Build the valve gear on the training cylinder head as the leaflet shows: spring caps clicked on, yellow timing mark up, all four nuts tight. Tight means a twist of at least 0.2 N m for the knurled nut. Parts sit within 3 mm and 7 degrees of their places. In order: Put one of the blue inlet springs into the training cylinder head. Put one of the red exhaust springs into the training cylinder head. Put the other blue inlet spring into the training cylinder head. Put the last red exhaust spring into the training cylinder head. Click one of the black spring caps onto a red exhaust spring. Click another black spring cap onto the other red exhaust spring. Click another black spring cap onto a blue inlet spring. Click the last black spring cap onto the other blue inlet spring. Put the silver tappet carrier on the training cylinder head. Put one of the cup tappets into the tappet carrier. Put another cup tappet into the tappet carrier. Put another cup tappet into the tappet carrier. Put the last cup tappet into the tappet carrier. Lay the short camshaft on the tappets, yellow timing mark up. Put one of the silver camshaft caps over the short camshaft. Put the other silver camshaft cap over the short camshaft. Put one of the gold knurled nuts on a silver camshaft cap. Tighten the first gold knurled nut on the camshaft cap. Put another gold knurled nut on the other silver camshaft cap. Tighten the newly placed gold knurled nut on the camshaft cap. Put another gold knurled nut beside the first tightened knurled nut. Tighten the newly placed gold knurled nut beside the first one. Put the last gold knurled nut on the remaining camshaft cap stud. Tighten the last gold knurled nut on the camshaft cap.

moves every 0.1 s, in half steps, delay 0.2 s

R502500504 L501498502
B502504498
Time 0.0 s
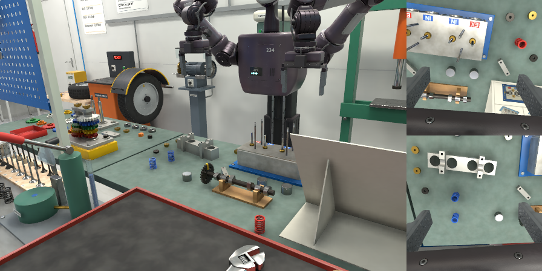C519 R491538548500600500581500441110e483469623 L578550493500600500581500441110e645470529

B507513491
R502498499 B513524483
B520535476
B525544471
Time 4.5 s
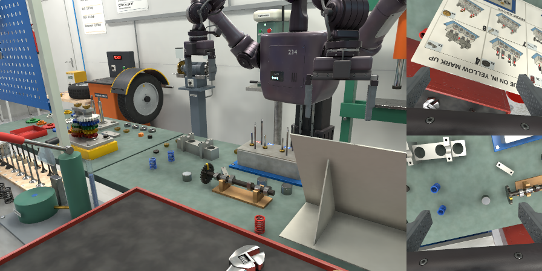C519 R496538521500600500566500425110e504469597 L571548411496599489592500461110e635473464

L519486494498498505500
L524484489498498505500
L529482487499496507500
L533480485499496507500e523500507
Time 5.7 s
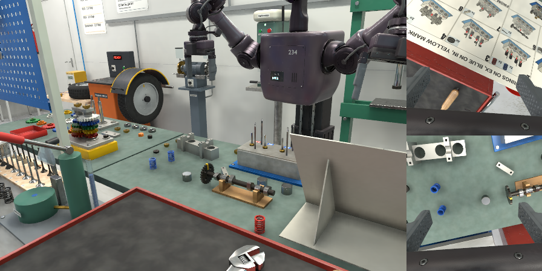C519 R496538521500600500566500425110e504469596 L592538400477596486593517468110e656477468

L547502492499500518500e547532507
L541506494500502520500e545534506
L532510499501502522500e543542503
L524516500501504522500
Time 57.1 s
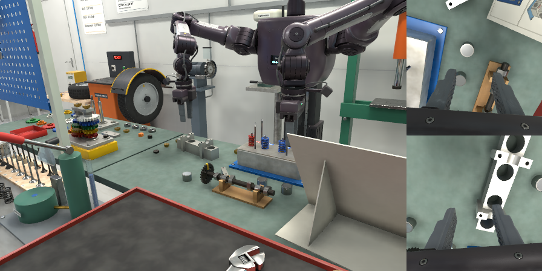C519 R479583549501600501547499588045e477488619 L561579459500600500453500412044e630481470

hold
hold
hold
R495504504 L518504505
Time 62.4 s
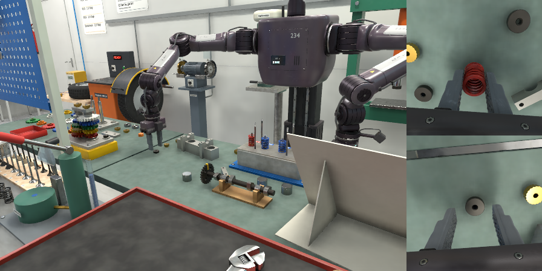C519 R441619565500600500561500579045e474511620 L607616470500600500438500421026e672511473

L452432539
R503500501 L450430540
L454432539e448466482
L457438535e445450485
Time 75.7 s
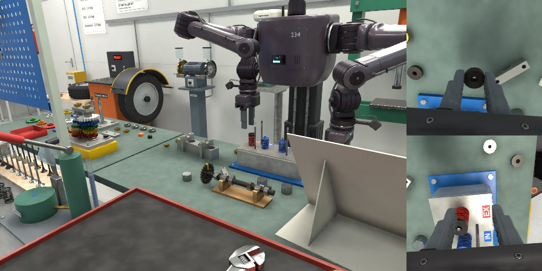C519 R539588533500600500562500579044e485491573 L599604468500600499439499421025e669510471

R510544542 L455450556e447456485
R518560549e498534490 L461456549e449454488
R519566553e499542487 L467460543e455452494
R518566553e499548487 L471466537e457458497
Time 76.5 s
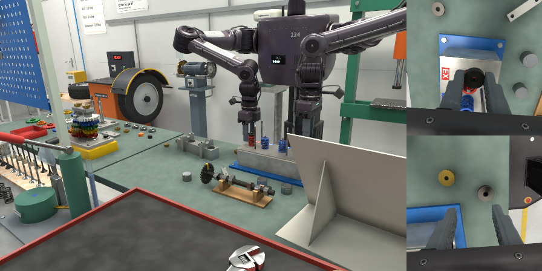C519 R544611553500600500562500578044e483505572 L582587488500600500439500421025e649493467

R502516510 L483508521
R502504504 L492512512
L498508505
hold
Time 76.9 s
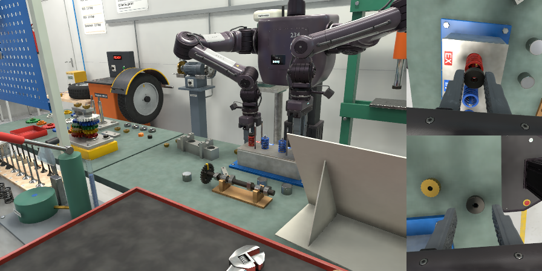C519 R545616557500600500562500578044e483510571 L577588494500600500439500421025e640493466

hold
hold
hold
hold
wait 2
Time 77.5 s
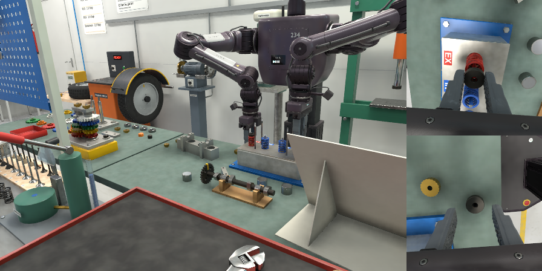C519 R545616557500600500562500578044e483510571 L577589494500600500439500421025e640493466

R501500502
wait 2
R501500502
R503504501 L501504502500502500500
R503506501 L501506502
R501508502 L502508504
R502508504 L502508504
R502510504 L501508502
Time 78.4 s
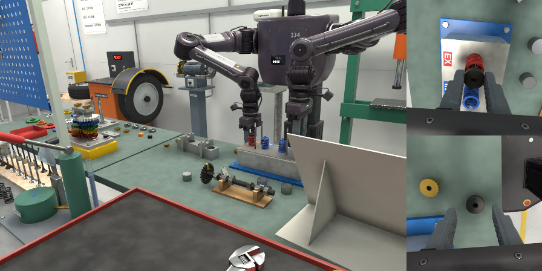C519 R546617556500600500562500578044e483511571 L577590494500600500438500422025e639494466

R501510502 L501508502
R501508502 L501508502
R503508501 L501508502
R503508501 L501508502
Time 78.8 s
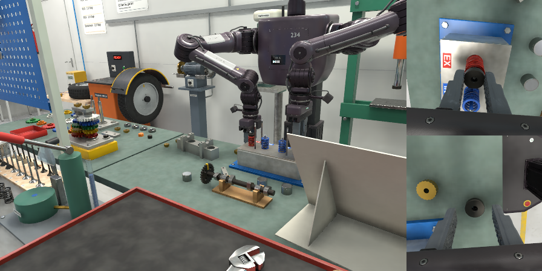C519 R546619557500600500562500578044e483513571 L577592494500600500438500422025e639495466

R501508502 L501508502
R501506502 L501508502
R501506502 L501510502
R501506502 L501512502
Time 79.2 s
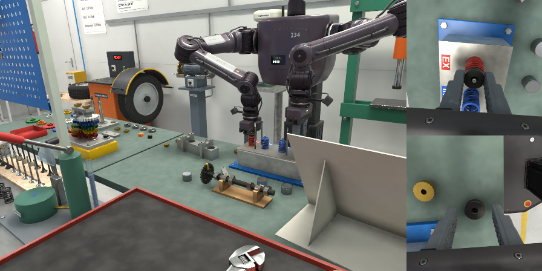C519 R546621557500600500562500578044e484514570 L577593494500600500438500422025e638496465

R500504500
R500504500 L501508502
R501504502 L501504502
hold
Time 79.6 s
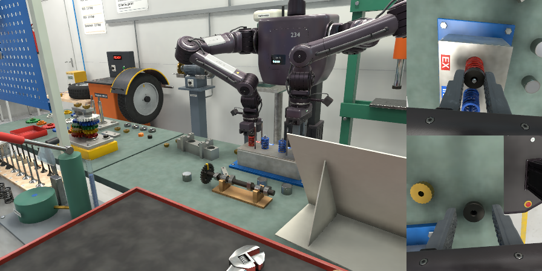C519 R546622557500600500562500578044e484515570 L577594494500600500438500422025e638496465

hold
hold
L501498502
hold
hold
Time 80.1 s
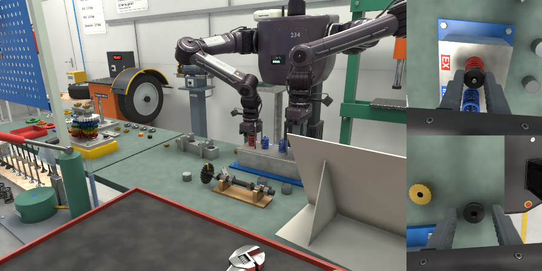C519 R546623557500600500562500578044e484516570 L577594494500600500438500422025e638496465

hold
R501500502500498500460 L501502502500500500520
R501500502500498500460 L501504502500498500500
R501500502500500500460
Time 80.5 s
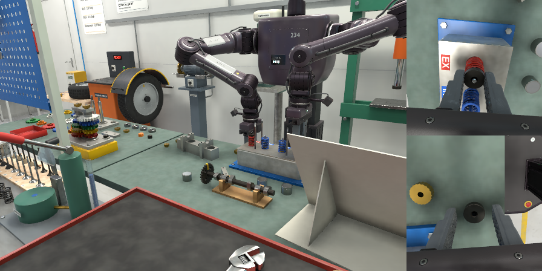C519 R546623557500600500562500578044e484516570 L577594494500600500438500422025e638496465

R500500500500500500460 L501504502500500500500
R500500500500500500473
hold
hold
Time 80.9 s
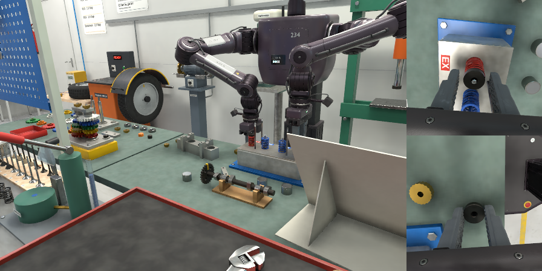C519 R546623557500600500562500579026e484516570 L577594494500600500438500421037e638496465

R501496502 L502496504
R503476497 L503484503
R504454489 L507470501
R506434475 L521470497
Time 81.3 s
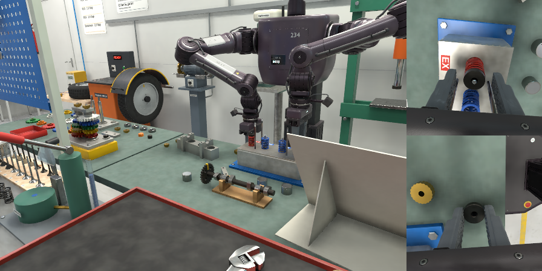C519 R546622556500600500562500579026e484516570 L577594494500600500438500421045e638496465

R512418464 L535478495
R514408458500500500500e511434491 L541484493
R513404457e513430494 L539492493
R513406457e513438499 L536510497
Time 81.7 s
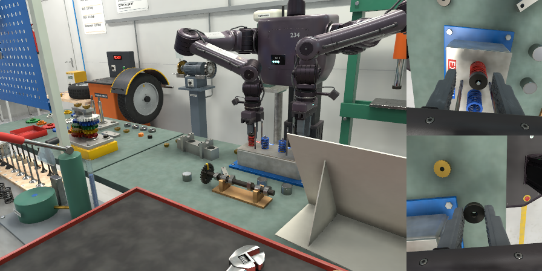C519 R547607550500600500562500579026e484507569 L582588493500600500438500421045e645494466

R511414462e516434502 L537528503
R510422465e521428504 L544548504
R510430469e519440507 L553562505
R510442474e513464505 L562568505
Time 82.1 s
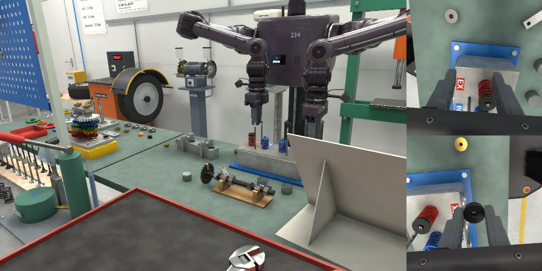C519 R550587540500600500562500578026e488492568 L591592492500600500438500421045e654497467

R508452474e510472502 L562566505
R507470466e519470494 L555560506e552544518
R504488456e527472486 L544550504e548546520
R504496446e529484478 L532540503e534534517
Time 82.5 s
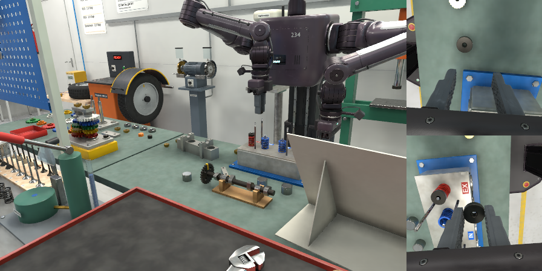C519 R552575535500600500562500579026e491481569 L602605492500600500438500421045e665505469

R505498438e526496471 L521530502e518520510
R504500441e524504470 L510516502
R502502451e522504475
R502506466
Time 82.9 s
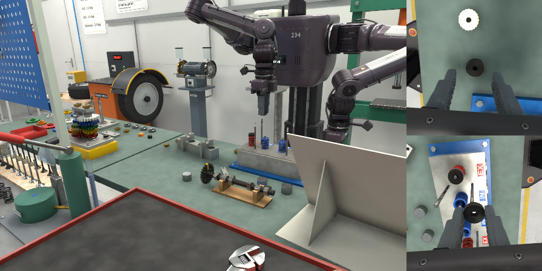C519 R553574522500600500562500578026e497477564 L610615492500600500438500421045e673512473

R502512479
R501528493
R500542500
R499548503
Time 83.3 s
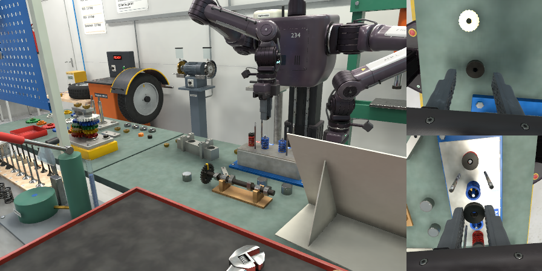C519 R553576513500600500562500578026e501478560 L610616492500600500438500421045e673513473

R499544503
R499536503
R502524504
R502512504
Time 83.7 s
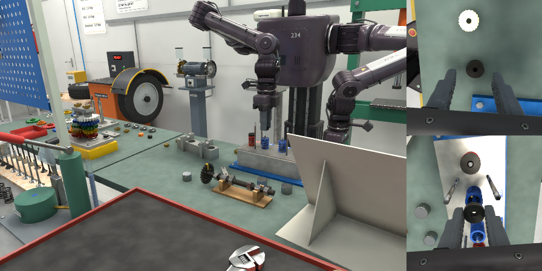C519 R553586513500600500562500578026e501484556 L610616492500600500438500421045e673513473

hold
hold
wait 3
R498498505
hold
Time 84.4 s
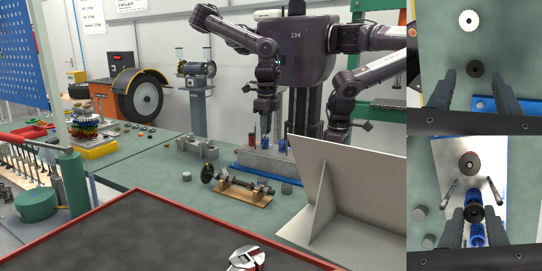C519 R553589513500600500562500579026e501486555 L610616492500600500438500421045e673513473

hold
hold
R501500502 L499500503
R500504500 L499504503
R499508503 L499508503
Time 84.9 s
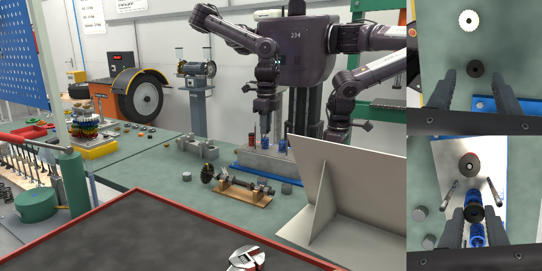C519 R553589513500600500562500579026e501486555 L610616492500600500438500421045e673513473

R499508503e503500497 L499508503
R499508503 L499508503
R501508502 L501510502
R502508504 L501510502
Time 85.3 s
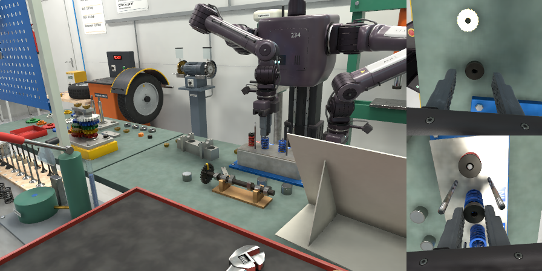C519 R553591513500600500562500579026e502487555 L610618492500600500438500421045e672513473

R500508504 L499508503
R499508503 L499508503
R499508503 L499506503
R499508503 L499506503
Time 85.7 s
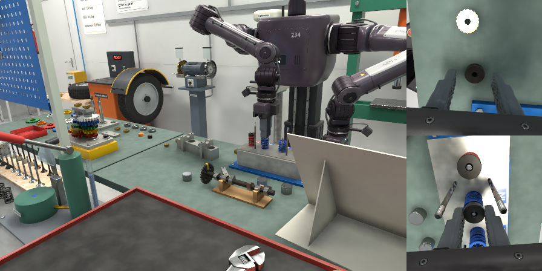C519 R553593513500600500562500579026e502488554 L610620492500600500438500421045e672514472

R499510503 L499506503
R499512503 L499506503
L500504500
R499508503 L500504500e504506500
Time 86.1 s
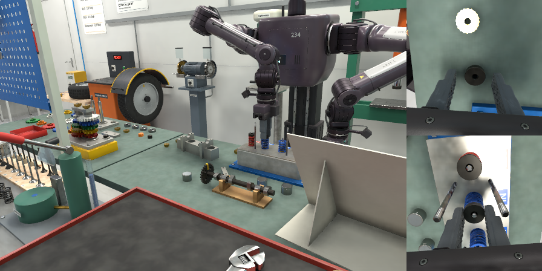C519 R553594513500600500562500578026e502489553 L610621492500600500438500421045e671515472

R499506503 L498504501e505512502
R499504503
hold
L499498503498502501500
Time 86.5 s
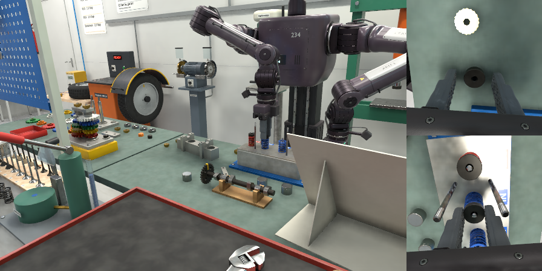C519 R553594513500600500562500579026e502489553 L610623492500600500438500421045e671516472

hold
hold
R499498503
hold
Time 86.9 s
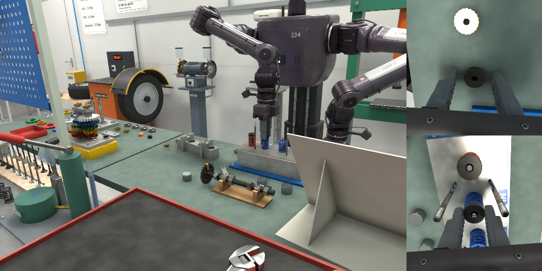C519 R553594513500600500562500579026e502489553 L610623492500600500438499422045e671516472

hold
hold
R499502503500500500539 L501498502500498500460
L501498502500498500460
R499504503 L499500503500500500460
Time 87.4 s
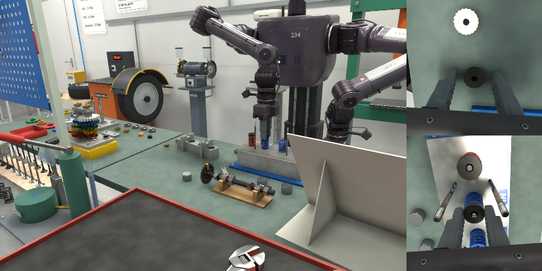C519 R553594513500600500562500579026e502489554 L610623492500600500438500422045e672516473

hold
L498500501500500500465
R502500504499498498500
R502498504
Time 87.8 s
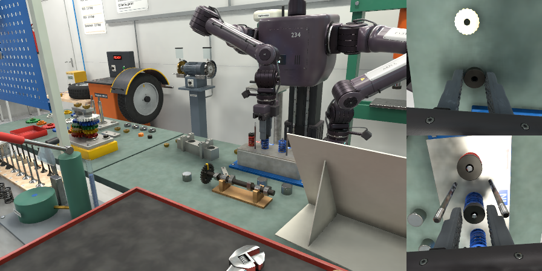C519 R553594513500600500562500579038e502489553 L610623492500600500438500421026e672516473

R500494504500502500500 L499496503
R499476503 L495478504
R499452503 L487458506
R496432506 L474440510
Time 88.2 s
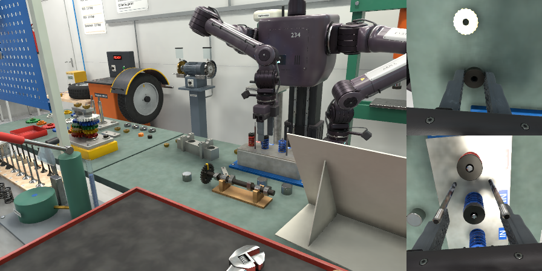C519 R553594513500600500562500579065e502489554 L610623492500600500438500421025e672516473

R492424510 L459426512499502498500
R484434514e490460531 L449416514
R477450517 L446412516
R469472523500502500500 L446410516e436428481
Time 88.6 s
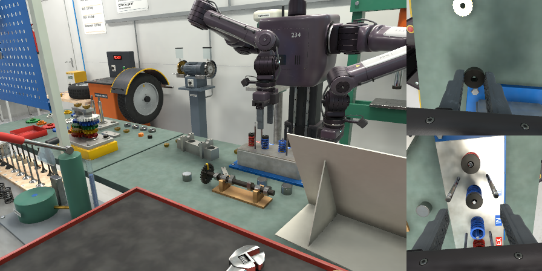C519 R552581514500600500562500578065e500482559 L604610493499600500438499422025e668513471

R461490531 L448412515e438400489
R446508540500504500500 L453418513e445408501
R434522548500506500500 L457426513e458422508
R427530553500506500500 L463436510e470440511
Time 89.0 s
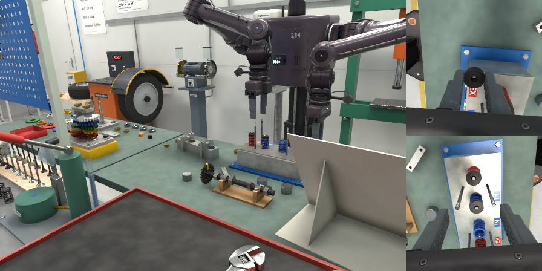C519 R547574517500600500563500578065e495478567 L594593495500600499438499422025e655498467

R422532555500506500500 L469446510e475452513
R420534556500506500500 L471458509e473456512
R422534555501506502500 L469472510e467466509
R422536555501506502500 L459488512
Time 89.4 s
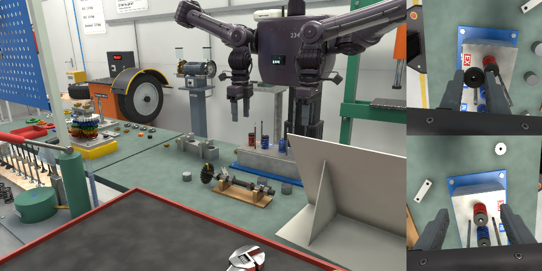C519 R530580529501600500566500575065e485481581 L584577498500600499438500422025e648484470

R422536555498506501500 L448500515
R422536555500506500500 L446506516
R422536555500506500500 L450506516
R425534552e488546580 L464508512
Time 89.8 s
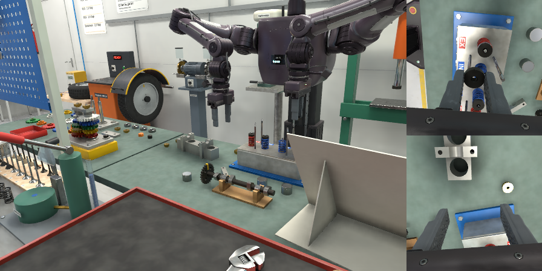C519 R512588541500600499570500572065e477487599 L575573500500600500438500422025e638479471

R432532548501504502500e493550571 L475514509
R442526542501506502500e499542560 L488528503
R452522535 L500542500
R465520525501502502500 L505546498e484520494
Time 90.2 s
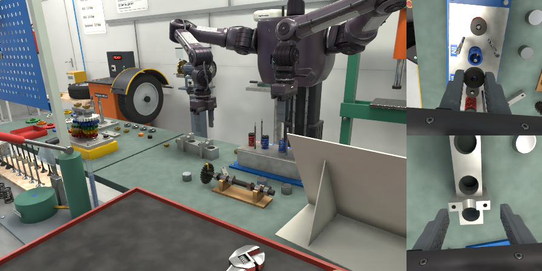C519 R495596553501600499572500569065e475497618 L566576503500600500438500422025e627479471

R478516514 L504544500
R491508509e500512509 L504536500
L503526501e492526493
R503498501 L503512501e497520493
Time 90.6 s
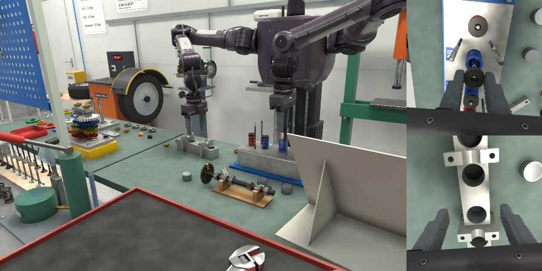C519 R487601559501600500573500568065e476502626 L566585503500600500438500422025e624484470

hold
hold
hold
hold
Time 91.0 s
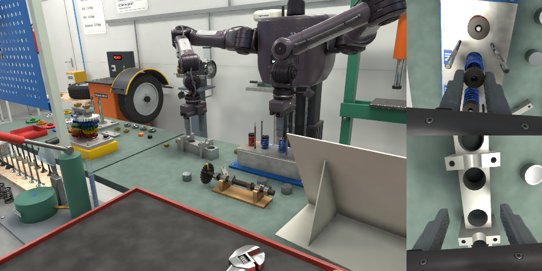C519 R486601559500600500574500568065e476503627 L566589503500600500438500422025e623487469

hold
R505498498 L504498500
L505498498
R506498499
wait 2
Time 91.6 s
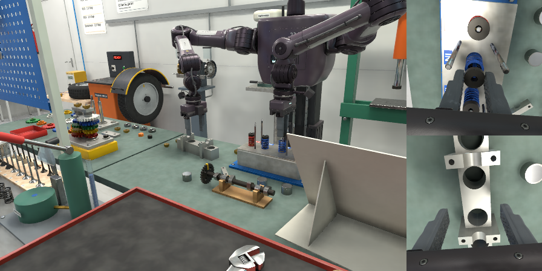C519 R487601559500600500574500568065e476503626 L566589503500600500438500422025e623487469

hold
R503500501 L503502501
R503504501 L503504501500498500500
R503508503
R503510503 L504502500
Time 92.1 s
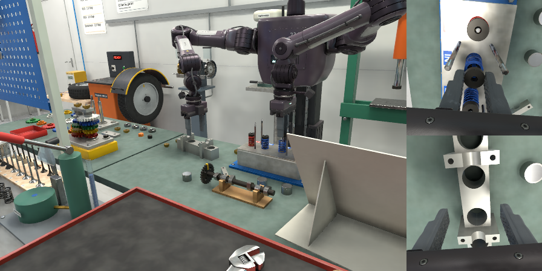C519 R487601559500600500574500568065e476503626 L566589503500600500438500422025e623487469

R503510501 L504504500
R503510501 L503504501
R503510503 L503502501
R503508503 L503502501
